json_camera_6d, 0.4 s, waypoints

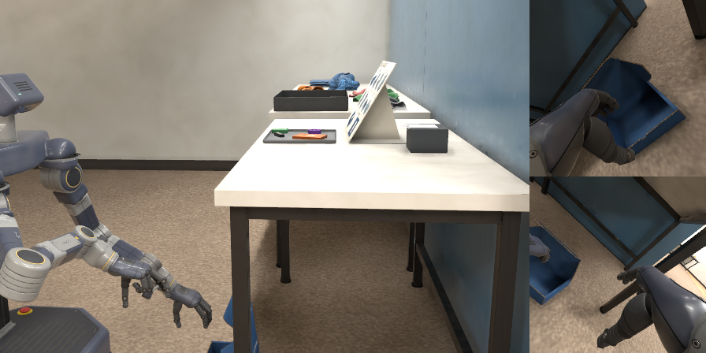R -325 333 1593, 26 94 23, 96 -27 3, 96, tips 15 -13 123, 24 106 124, 6 106 126, -10 40 66, -21 39 60. L -234 477 1878, 14 93 34, -97 7 22, 77, tips 15 0 124, 21 -92 125, 4 -93 125, -12 -92 122, -28 -93 108. Base. Camera 1090, -1 -98 -21
{"right": {"position": [-0.325, 0.333, 1.593], "rotation": [-0.088, -0.210, 0.974, 0.962, -0.271, 0.028], "gripper": 0.096, "thumb": [0.015, -0.013, 0.123], "index": [0.024, 0.106, 0.124], "middle": [0.006, 0.106, 0.126], "ring": [-0.010, 0.040, 0.066], "little": [-0.021, 0.039, 0.060]}, "left": {"position": [-0.234, 0.477, 1.878], "rotation": [-0.182, 0.362, -0.914, -0.973, 0.068, 0.220], "gripper": 0.077, "thumb": [0.015, 0.000, 0.124], "index": [0.021, -0.092, 0.125], "middle": [0.004, -0.093, 0.125], "ring": [-0.012, -0.092, 0.122], "little": [-0.028, -0.093, 0.108]}, "base": [0.000, 0.000, 0.000]}

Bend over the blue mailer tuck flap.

{"right": {"position": [-0.325, 0.333, 1.593], "rotation": [-0.088, -0.211, 0.973, 0.962, -0.270, 0.028], "gripper": 0.096, "thumb": [0.015, -0.013, 0.123], "index": [0.024, 0.106, 0.124], "middle": [0.006, 0.106, 0.126], "ring": [-0.010, 0.040, 0.066], "little": [-0.021, 0.039, 0.060]}, "left": {"position": [-0.217, 0.522, 1.914], "rotation": [-0.123, 0.408, -0.905, -0.991, -0.007, 0.131], "gripper": 0.064, "thumb": [0.015, -0.009, 0.124], "index": [0.021, -0.085, 0.125], "middle": [0.004, -0.086, 0.125], "ring": [-0.012, -0.085, 0.122], "little": [-0.028, -0.087, 0.109]}, "base": [0.000, 0.000, 0.000]}
